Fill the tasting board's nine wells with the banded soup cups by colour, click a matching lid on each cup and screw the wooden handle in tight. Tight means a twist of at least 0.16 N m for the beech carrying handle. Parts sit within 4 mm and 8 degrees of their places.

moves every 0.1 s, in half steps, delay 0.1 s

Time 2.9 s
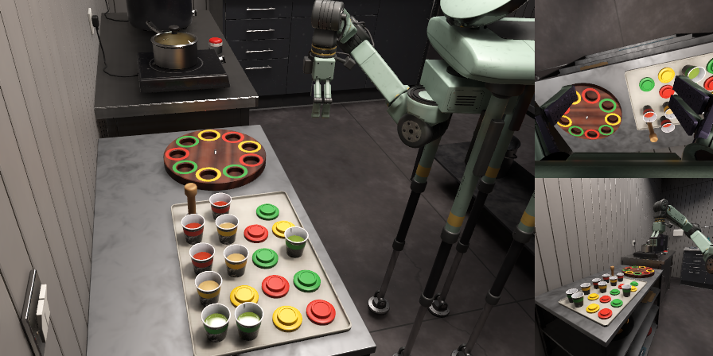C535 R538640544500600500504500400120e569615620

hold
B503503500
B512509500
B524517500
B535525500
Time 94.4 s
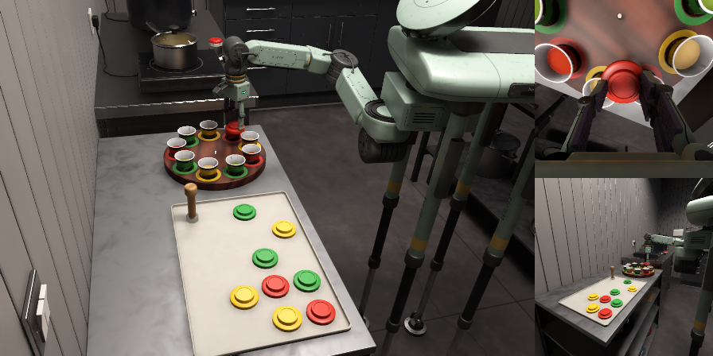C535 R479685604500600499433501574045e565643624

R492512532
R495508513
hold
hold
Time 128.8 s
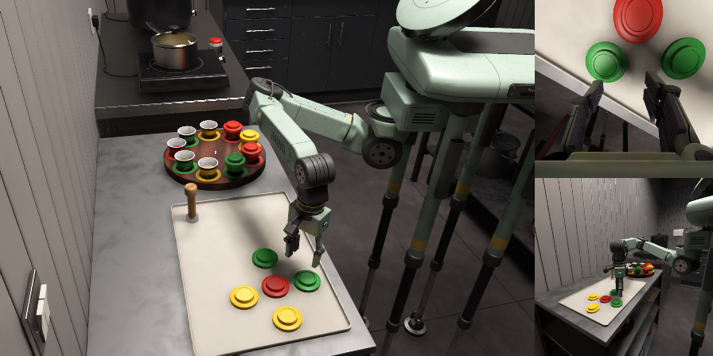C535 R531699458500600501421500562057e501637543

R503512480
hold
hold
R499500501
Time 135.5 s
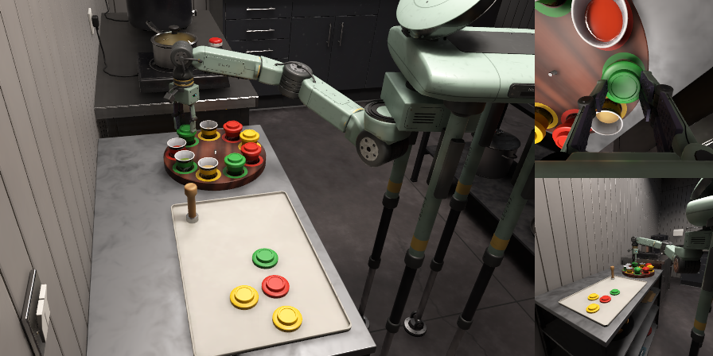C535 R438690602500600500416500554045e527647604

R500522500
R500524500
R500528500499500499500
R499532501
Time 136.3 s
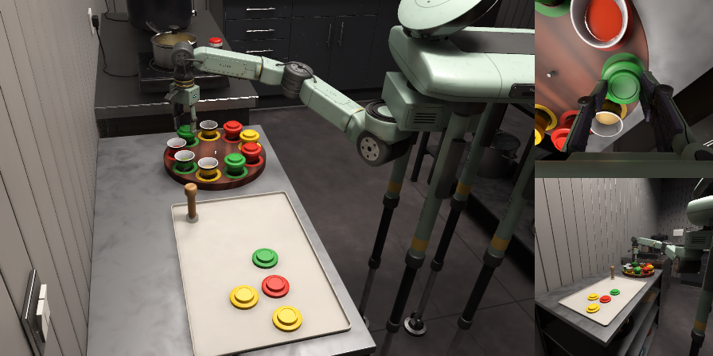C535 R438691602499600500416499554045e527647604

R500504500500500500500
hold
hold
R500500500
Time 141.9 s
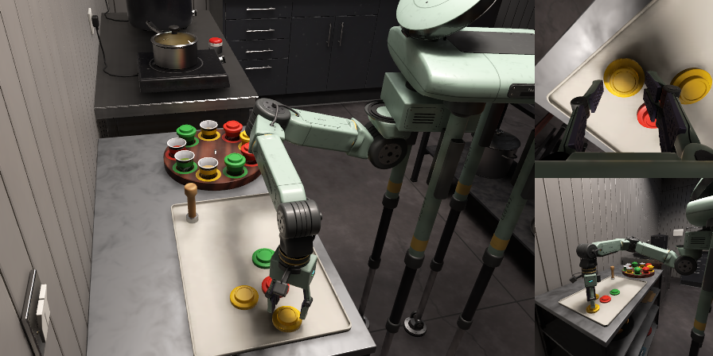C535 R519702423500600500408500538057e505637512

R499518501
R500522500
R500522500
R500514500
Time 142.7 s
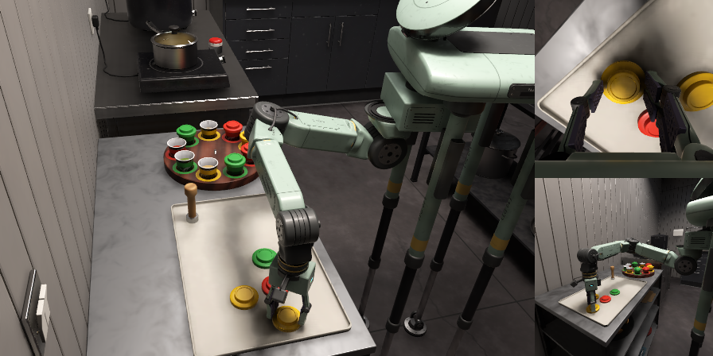C535 R519707423500600500408500538057e504639512

hold
hold
hold
hold
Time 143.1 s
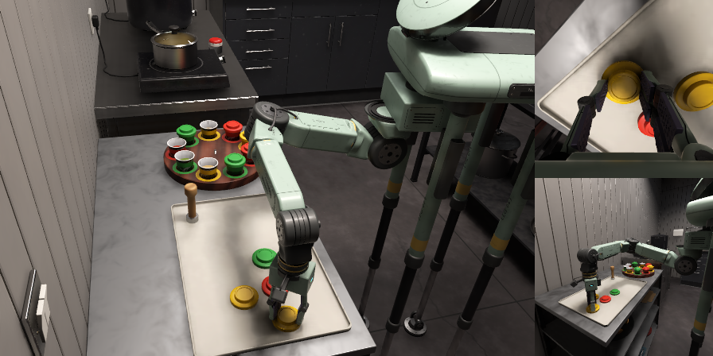C535 R519707423500600500408500538045e504639512

R500494503
R498482504
R495466518
R486458546
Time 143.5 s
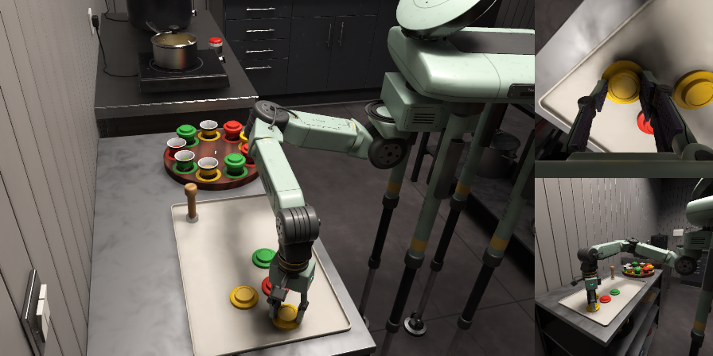C535 R519705424500600500408500538045e504638513

R474456574500498500500
R467464594
R466474601
R464482605
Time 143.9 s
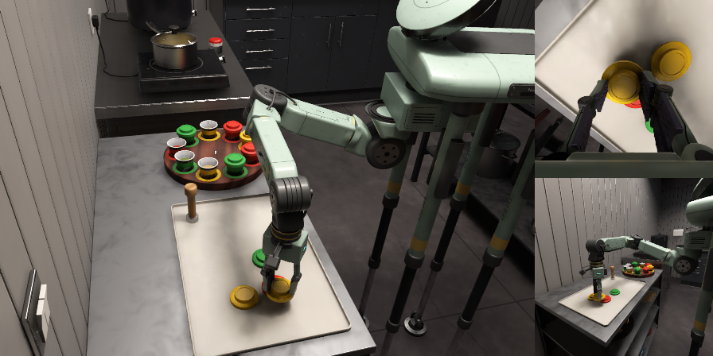C535 R514696438499600499407500538045e503633528

R464486605501498499500
R464488605e508504602
R464488608503498500500e514508602
R464488605
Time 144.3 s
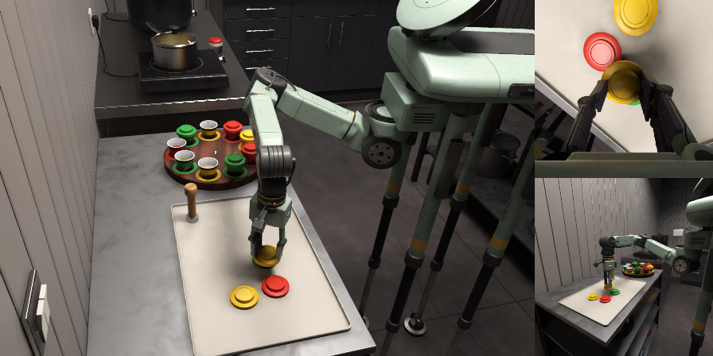C535 R506693461500600499407500537045e503632552

R464488605501498499500
R464488608
R464488608
R464488605
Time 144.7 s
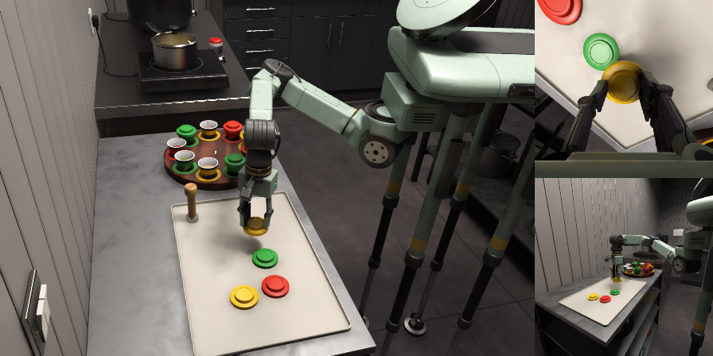C535 R499690485500600499407500536045e510634575

R464488605503498500500
R464488602
R464488605
R464488605500498500500
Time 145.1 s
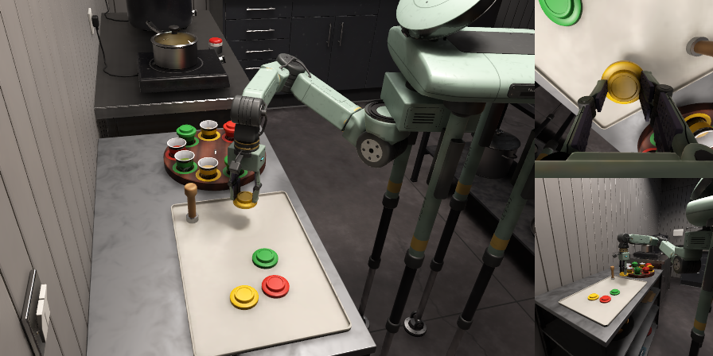C535 R491687508500600500406500535045e520637593

R463488606
R463488606
R464488605
R466488604503498500500e551486534
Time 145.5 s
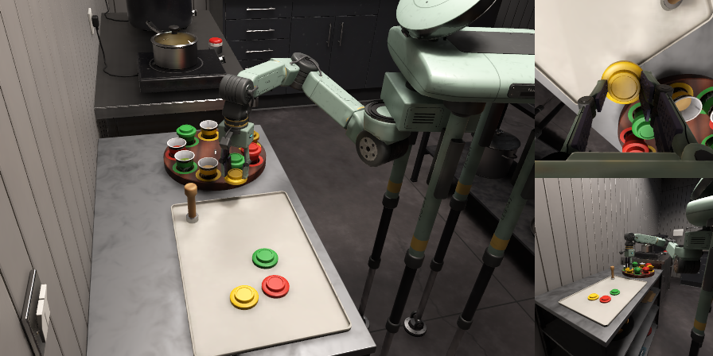C535 R483685531500600499406500534045e532640606

R464488605e551478528
R463486606e542492524
R464488605e533504521
R466488604500498500500
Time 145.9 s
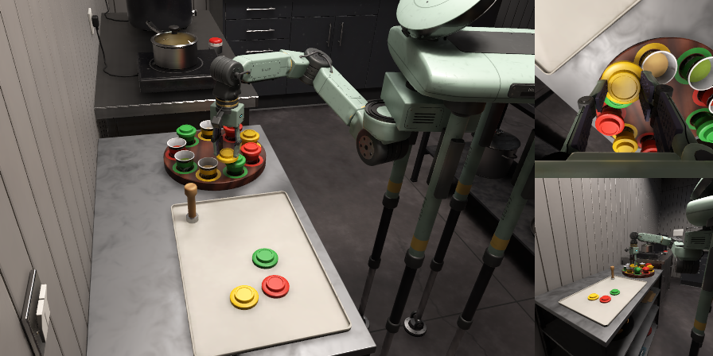C535 R475682555500600500406500533045e542639613

R464488608
R463488604501498501500e517490506
R464488605e517474501
R464488605e509480497
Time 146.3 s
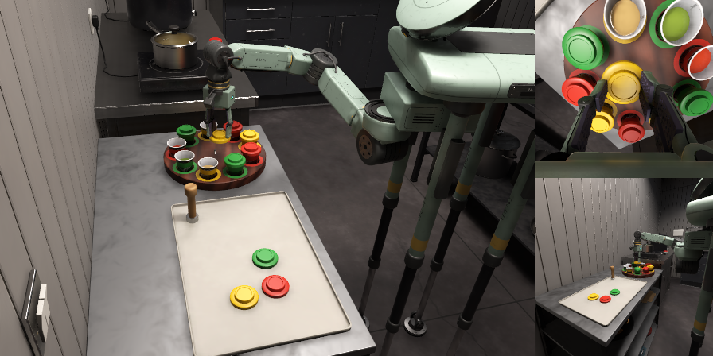C535 R468679578500600499405501532045e547639616

R463494606
R463504606501498501500
R466518595
R471534583
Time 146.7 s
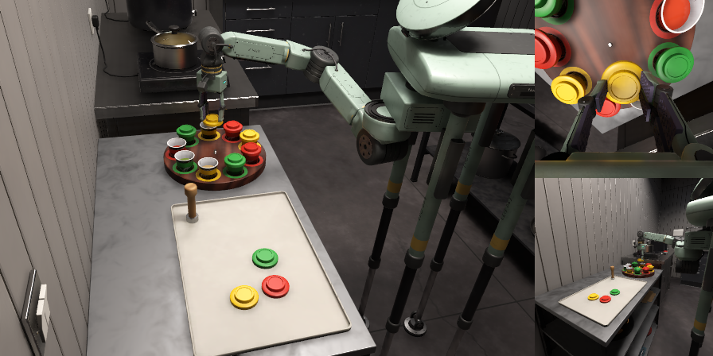C535 R460678601500600499405501531045e547638615

R478544559
R486540529
R494528508501498501500
R499512499
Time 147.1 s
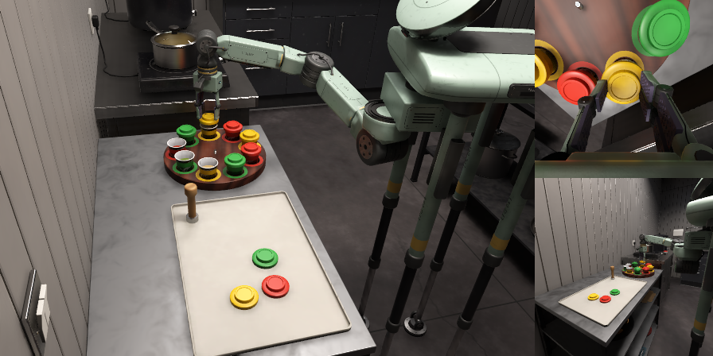C535 R456686615500600499405500531045e544643615

R499504499
hold
hold
R500502500
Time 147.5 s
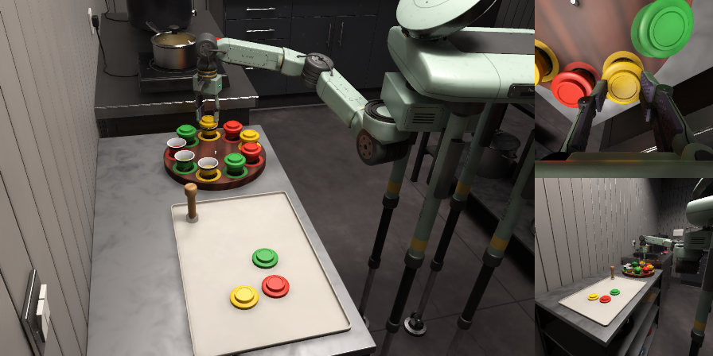C535 R455688615500600500405500530045e544643615

R501506499
R501510499
R500512500
R500512500
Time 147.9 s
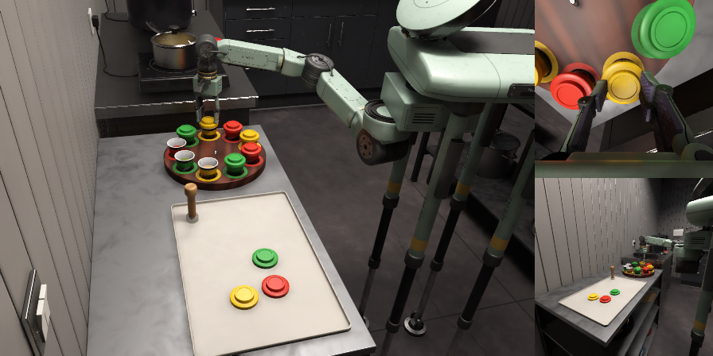C535 R455689615500600500405500530045e545644616

R500510500
R500510500
R500512500
R500518500
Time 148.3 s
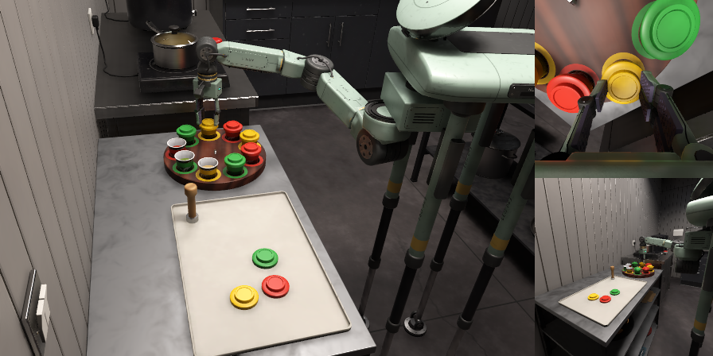C535 R455691615500600500405500530045e545645616

R500522500
R500526500
R500530500
R500534500
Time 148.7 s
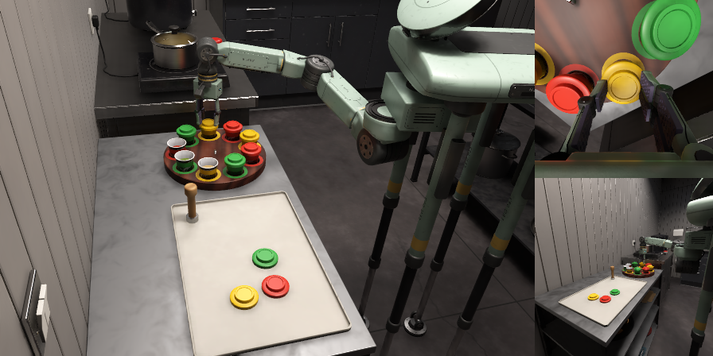C535 R455691615499600500405499530045e545645616

R497504500
R499504501
hold
hold
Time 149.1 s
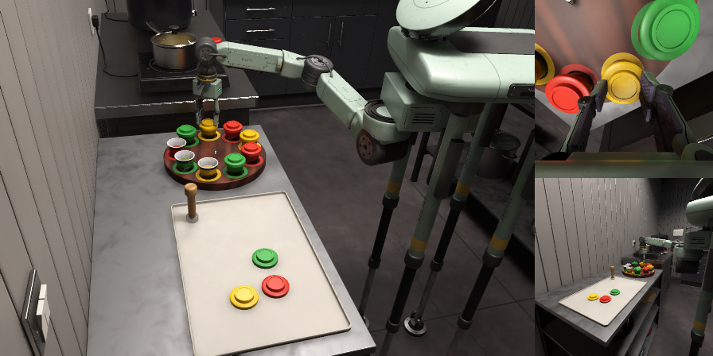C535 R455691615500600500405500530045e544645616

R500504500
hold
R500500500
hold
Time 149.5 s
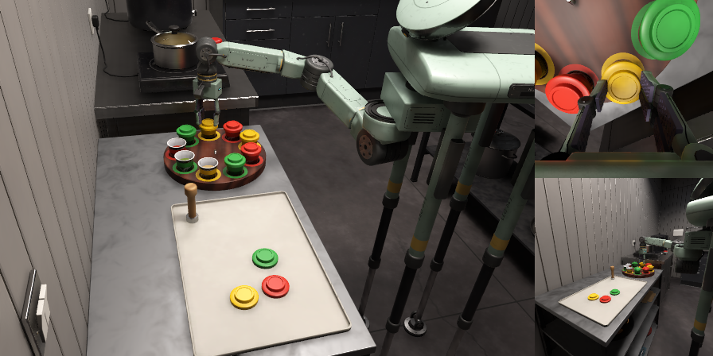C535 R455691615499600500405500530045e545645616

hold
hold
hold
R500500500500500500512
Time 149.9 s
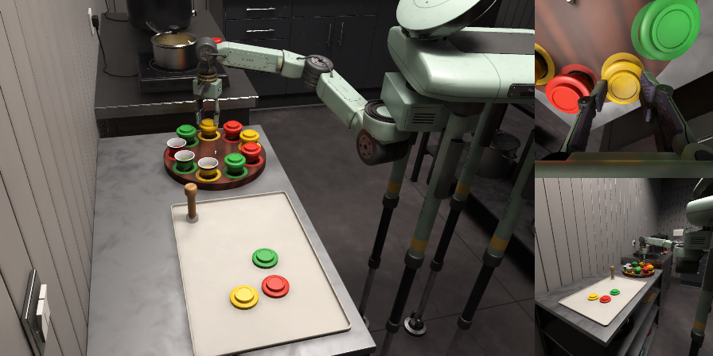C535 R455691615500600500405500530045e545645616

hold
hold
hold
hold
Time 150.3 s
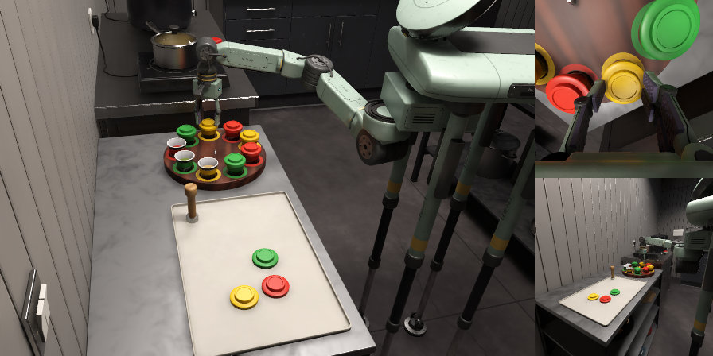C535 R455691615500600500405500530055e545645616

hold
R500494500
R501482499
R508466485
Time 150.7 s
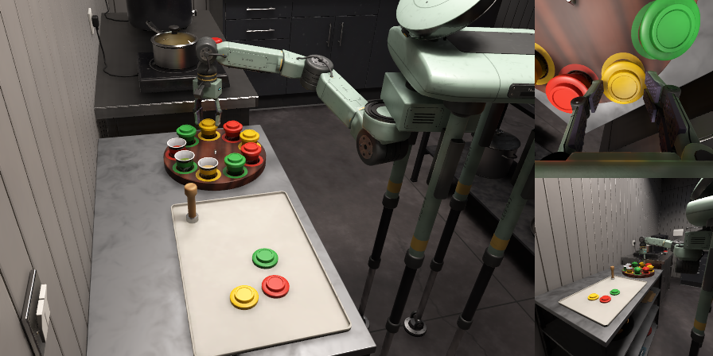C535 R455691615500600500405500530057e545645616

R514452462
R523454437500498500500
R531468413501496499500
R536488401
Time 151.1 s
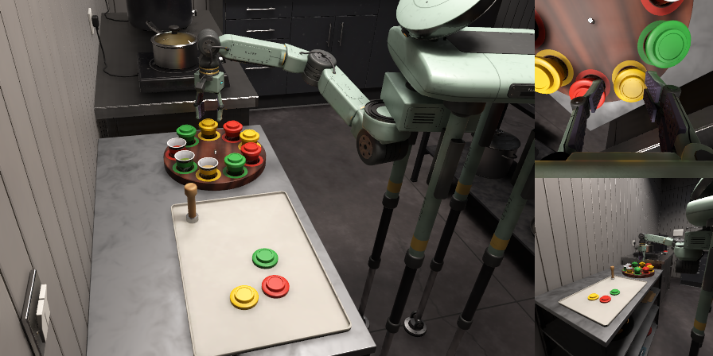C535 R458682607499600500404499529057e547640616

R536502395499498499500
R539510392497496500500
R537514396499496499500
R537514391499496499500
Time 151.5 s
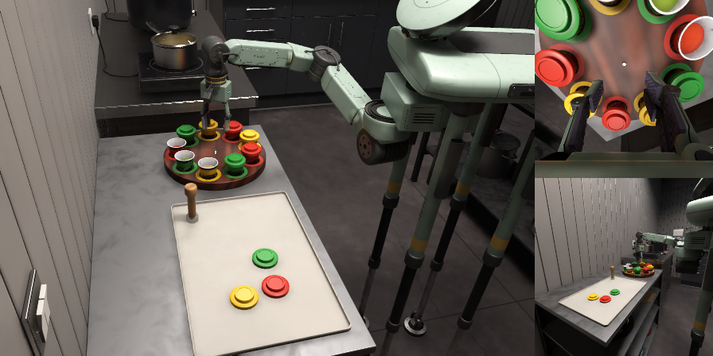C535 R466681585499600501404499527057e549638616

R537514391499496499500
R537516394499496499500
R536516395
R537514394497496500500
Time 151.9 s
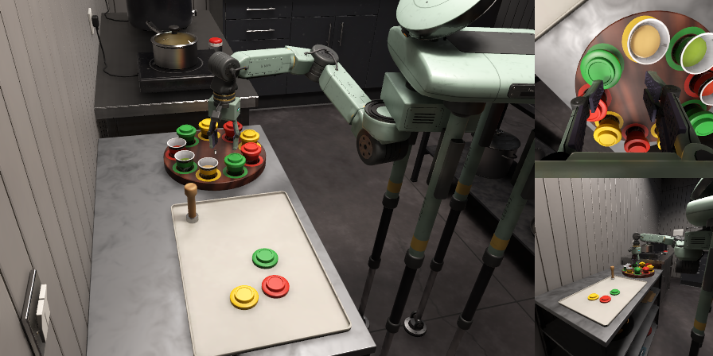C535 R474684562500600501403499524057e546636614

R537514396497496500500
R537514396499496499500
R537514394
R536514395499496499500
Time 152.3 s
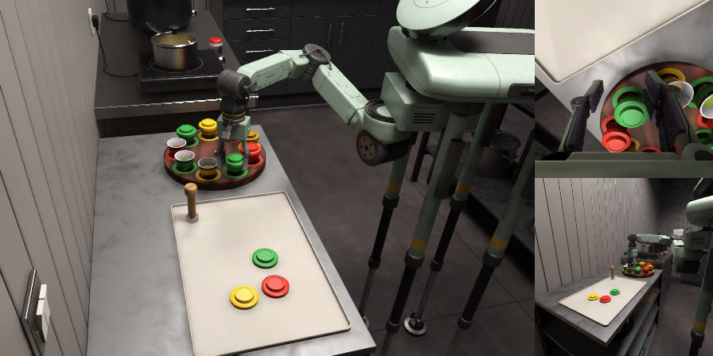C535 R483687538500600501402500521057e538634608

R536514398
R537514396499496501500e441508449
R537516394e433522440
R536516395499496499500e437514433
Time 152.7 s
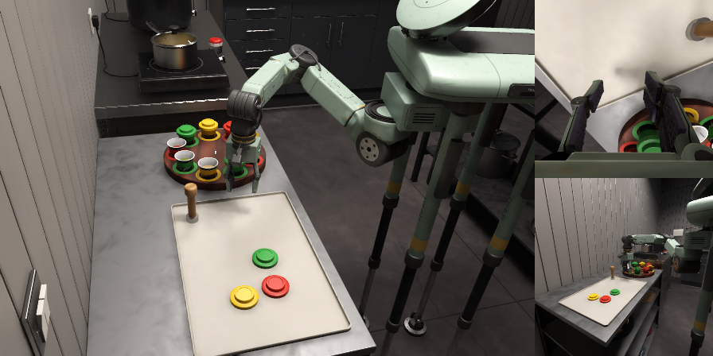C535 R491690515500600501402500519057e526633598

R536514395499496499500e443500425
R537514396
R536518398499496501500
R536522401
